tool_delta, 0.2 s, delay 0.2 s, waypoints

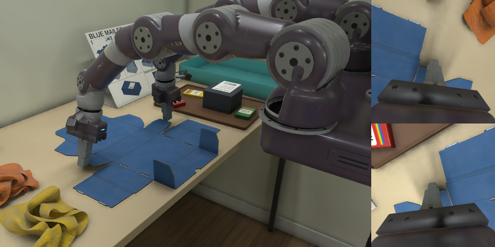R -43 555 1213, 5 98 18, 72 9 -69, 0. L -259 554 896, -15 98 -13, -90 -8 42, 0. Base. Camera 586, 2 43 90, 100 -4 0

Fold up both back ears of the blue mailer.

R506501506497489501500 L512504508502490500500 B500500500
